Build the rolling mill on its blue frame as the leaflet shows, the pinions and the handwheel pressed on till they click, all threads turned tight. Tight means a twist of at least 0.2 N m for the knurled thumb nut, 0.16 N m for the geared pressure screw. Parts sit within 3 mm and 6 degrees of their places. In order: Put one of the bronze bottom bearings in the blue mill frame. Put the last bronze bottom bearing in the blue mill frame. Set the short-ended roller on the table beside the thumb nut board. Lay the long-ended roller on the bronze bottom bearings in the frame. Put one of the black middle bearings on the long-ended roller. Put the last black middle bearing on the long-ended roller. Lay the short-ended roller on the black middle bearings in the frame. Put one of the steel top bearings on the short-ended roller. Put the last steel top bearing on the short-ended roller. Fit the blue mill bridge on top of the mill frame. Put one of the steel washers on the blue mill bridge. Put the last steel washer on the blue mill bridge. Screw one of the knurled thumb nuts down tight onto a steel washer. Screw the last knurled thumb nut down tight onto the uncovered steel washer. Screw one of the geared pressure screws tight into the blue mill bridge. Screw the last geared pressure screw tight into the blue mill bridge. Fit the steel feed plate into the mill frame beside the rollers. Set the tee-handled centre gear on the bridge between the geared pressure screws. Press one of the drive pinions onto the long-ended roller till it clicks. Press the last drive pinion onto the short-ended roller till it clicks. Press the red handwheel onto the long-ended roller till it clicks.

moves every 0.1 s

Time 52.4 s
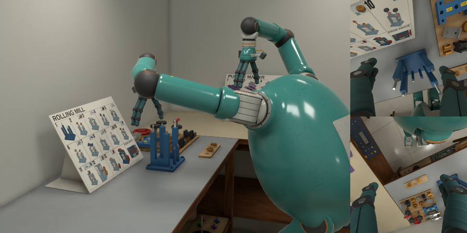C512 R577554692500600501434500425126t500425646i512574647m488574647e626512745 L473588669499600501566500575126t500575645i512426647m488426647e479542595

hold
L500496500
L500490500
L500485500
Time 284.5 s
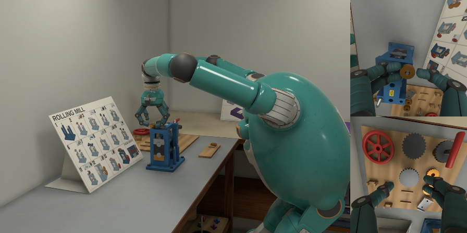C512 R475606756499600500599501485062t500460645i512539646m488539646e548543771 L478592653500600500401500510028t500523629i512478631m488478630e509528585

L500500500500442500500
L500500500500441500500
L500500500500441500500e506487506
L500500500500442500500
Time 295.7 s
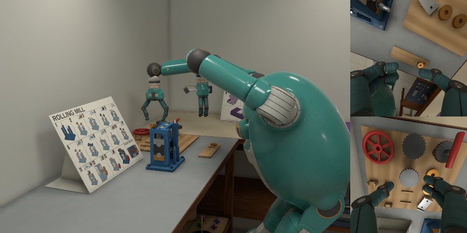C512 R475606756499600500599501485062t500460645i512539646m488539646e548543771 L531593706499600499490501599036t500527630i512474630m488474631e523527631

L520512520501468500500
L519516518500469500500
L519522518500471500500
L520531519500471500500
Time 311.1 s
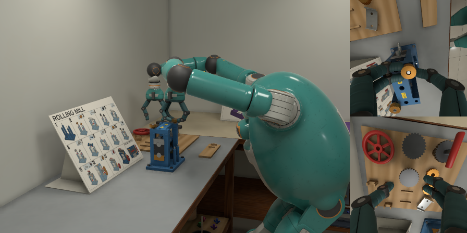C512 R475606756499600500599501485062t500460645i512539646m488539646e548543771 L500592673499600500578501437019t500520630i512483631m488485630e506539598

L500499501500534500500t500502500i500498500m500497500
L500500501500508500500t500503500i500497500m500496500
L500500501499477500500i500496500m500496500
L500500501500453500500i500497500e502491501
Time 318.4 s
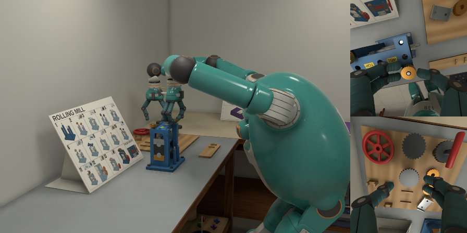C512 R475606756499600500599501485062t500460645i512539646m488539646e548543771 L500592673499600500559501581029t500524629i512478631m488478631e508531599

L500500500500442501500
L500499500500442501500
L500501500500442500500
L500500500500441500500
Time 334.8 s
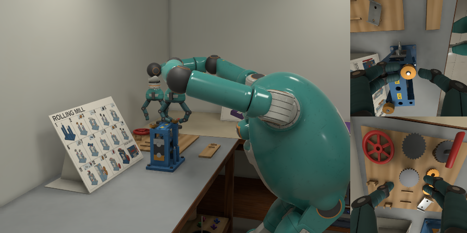C512 R475606756499600500599501485062t500460645i512539646m488539646e548543771 L500593673499600499591500458034t500527630i512476630m488476630e506539599

R500504500
R500513500
R500520500
R500520500500500501500
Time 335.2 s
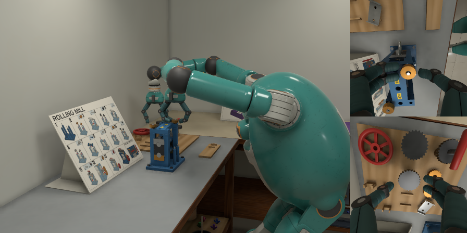C512 R475611756499600500599501485062t500460645i512539646m488539646e547545771 L500593673499600499591500458034t500526630i512475630m488475630e506539599

R500515499
hold
R500501500
Rt500503500i500497500m500497500
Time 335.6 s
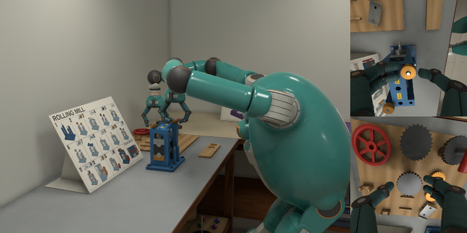C512 R475615756498600500599501485062t500460645i512539646m488539646e548546771 L500593673499600499591500458034t500526630i512475630m488475630e506539599

Rt500512500i500488500m500488500
Rt500512500
Rt500511500i500488500m500488500
Rt500504499i500498499m500498499
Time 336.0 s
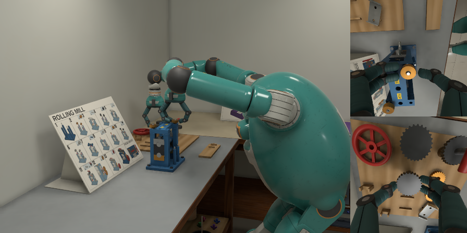C512 R475615756498600500599501485045t500468646i512530647m488530647e548546771 L500593673499600499591500458034t500526630i512475630m488475630e506539599

Rt500512496i500492498m500493498
Rt500520493i500486496m500487496
Rt500520493i500485496m500485496
Rt500521493i500481495m500482495
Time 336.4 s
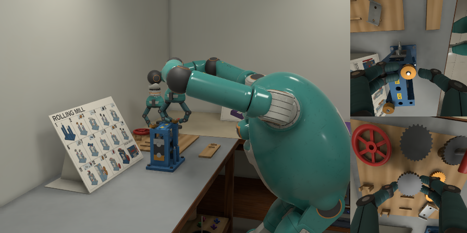C512 R475615756499600500599501485042t500471645i512530646m488530646e548546771 L500593673499600499591500458034t500526630i512475630m488475630e506539599

hold
hold
R500491500 L500491500
R500483500 L500481498
R500477500 L500475486
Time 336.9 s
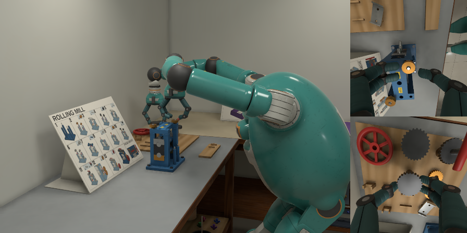C512 R475611756498600500599502485042t500471645i512530646m488530646e548545771 L500587672499600499591500458034t500526630i512475630m488475630e506537599

R500474498500499500500 L500475472
R501467491500496500500 L500479460
R502463483500494500500 L501485453
R503467471500492500500 L500488450e505493452
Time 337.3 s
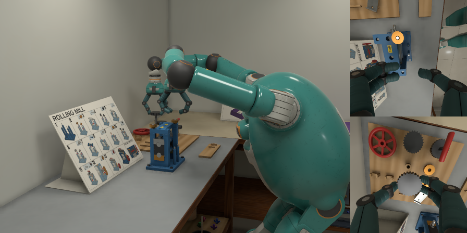C512 R475596751498600500600502492042t500471645i512530646m488530646e548542770 L500579654499600500591501458034t500526630i512475630m488475630e507534583

R503474459500490499500e492489491 L500489449
R504479453501490499500e490488489 L500489450
R505482451501492500500e488490488 L500488450
R505484451500492500500e486492487 L500488451
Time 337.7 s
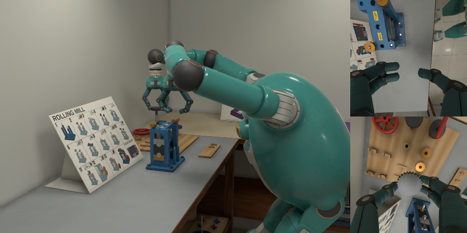C512 R478588730498600501600502506042t500471645i512530646m488530646e544537766 L501574632499600500591501458034t500526630i512475630m488475630e512532562

R505485452500492499500e484491484 L501489451
R504484451499492500500 L500489451
R505484451499492500500 L500489450
R505483451500492500500 L500489454
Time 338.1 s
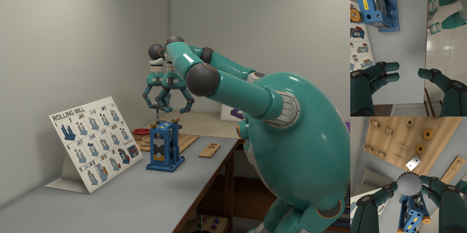C512 R480581709499600500598501518042t500471645i512530646m488530646e537533758 L501569610499600500591501458034t500526630i512475630m488475630e521532544

R505484451500492499500 L500490459
R504484451500492500500 L500493469
R504484452500492500500e483489471 L500496481
R505484452499492500500e484487468 L500498491
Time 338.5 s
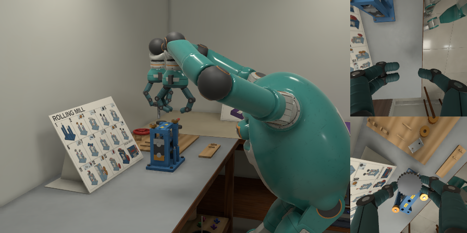C512 R482574687499600500595501530042t500471645i512530646m488530646e529529746 L501566598499600500591500458034t500526630i512475630m488475630e529533534

R505484452500492500500e485488466
R505484451500492500500e486489464
R504484451499492500500
R505484451499491500500
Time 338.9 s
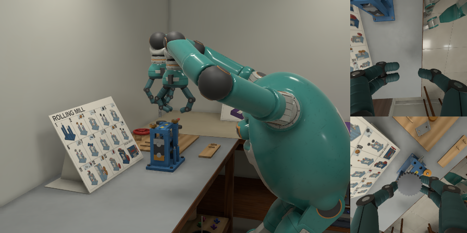C512 R484567665499600500591501542042t500471645i512530646m488530646e523524730 L501566598499600499591500458034t500526630i512475630m488475630e529533534

R505488452500490500500
R504501458500491500500
R503515467500492500500
R502519482500494500500
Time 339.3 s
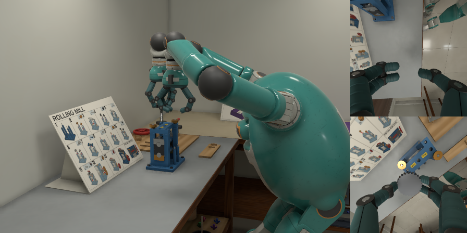C512 R486569648499600500584500554042t500471645i512530646m488530646e519524715 L501566598499600499591500458034t500526630i512475630m488475630e529533534

R501516494499496500500
R500509499
hold
hold
hold
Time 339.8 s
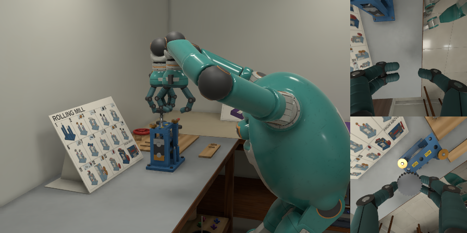C512 R486573648499600499583501555042t500471645i512530646m488530646e517526715 L501566598499600499591500458034t500526630i512475630m488475630e529533534

R499500501
R498501503
R498502504
R498503504
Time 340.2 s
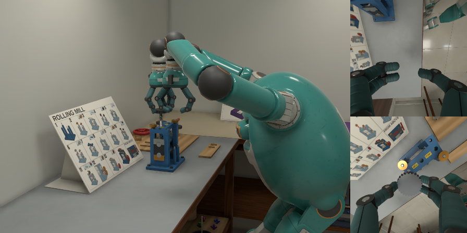C512 R486574649499600499583501555042t500471645i512530646m488530646e517527715 L501566598499600499591500458034t500526630i512475630m488475630e529533534

R497503503
R498503502
R499503502
R499504501
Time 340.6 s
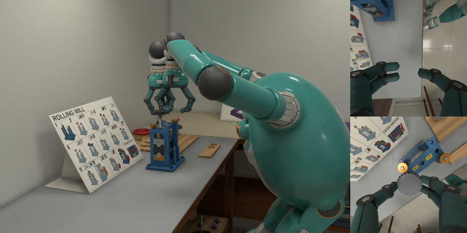C512 R485576650499600499583501555042t500471645i512530646m488530646e517528716 L501566598499600499591500458034t500526630i512475630m488475630e529533534

R500505500
R500505500
R500505500
R500505500
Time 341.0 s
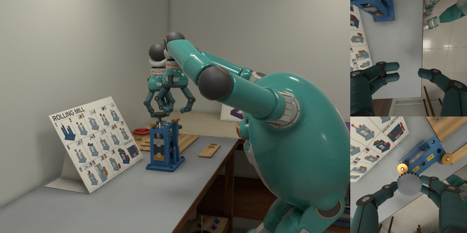C512 R485578650499600499583501555042t500471645i512530646m488530646e517529717 L501566598499600499591500458034t500526630i512475630m488475630e529533534

R500505500
R500505500
R501504500
R501504500
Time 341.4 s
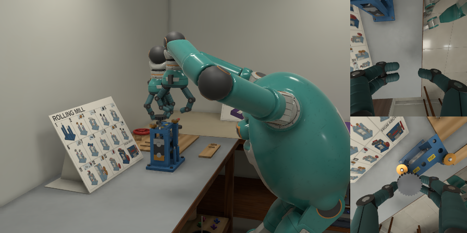C512 R485580650499600499583501555042t500471645i512530646m488530646e516530717 L501566598499600499591500458034t500526630i512475630m488475630e529533534

R500504500
R500505500
R500505499
R500505500
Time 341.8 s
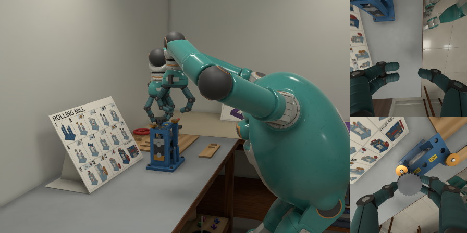C512 R485583650499600499583501555042t500471645i512530646m488530646e516531717 L501566598499600499591500458034t500526630i512475630m488475630e529533534

hold
R500499500
R500499499
hold
hold
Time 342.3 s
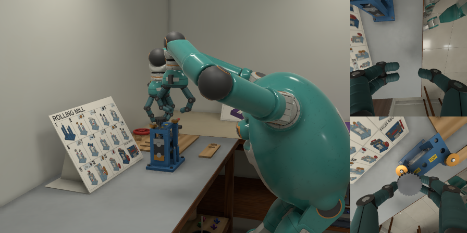C512 R485583650499600499583501555042t500471645i512530646m488530646e516531718 L501566598499600499591500458034t500526630i512475630m488475630e529533534

hold
hold
R501500499501525500500t500519495i500482495m500483496
R501500499501549500500t500517495i500483495m500484496
R501500499500557500500t500517496i500484496m500485497
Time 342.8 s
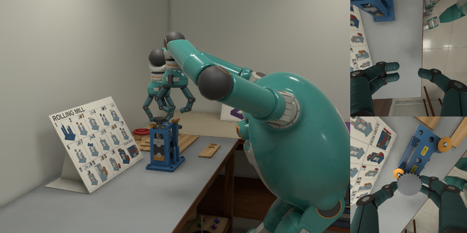C512 R485583650499600500599501512042t500470645i512530646m488529646e516530717 L501566598499600499591500458034t500526630i512475630m488475630e529533534

R501500499500559500500t500516496i500485496m500486497
R501500499500560500500m500487497
R500500498500560500500t500516496i500487497m500488497e506487497
R500500498500559500500t500515496i500488497m500489497
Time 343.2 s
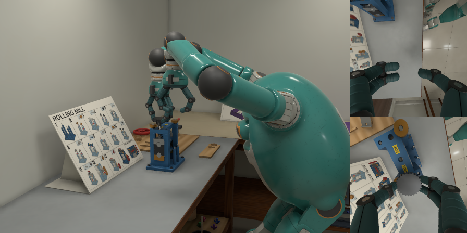C512 R485583650499600500571501430043t500469645i512529646m488529646e518525716 L501566598499600499591500458034t500526630i512475630m488475630e529533534

R501500498500559501500t500511497i500491498m500492498
R500501498500559501500t500504499i500497499m500497499
R500501498499555500500t500499500i500501500m500501500
R500500498499535500500t500499500i500503500m500503500
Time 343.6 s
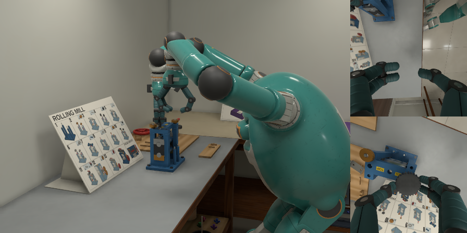C512 R485583650499600500497500400046t500466645i512529646m488529646e521520715 L501566598499600499591500458034t500526630i512475630m488475630e529533534

R500500499500509500500t500499500i500505500m500504500
R500500499500478500500i500504500
R500500500500454499500
R500500500500444499500
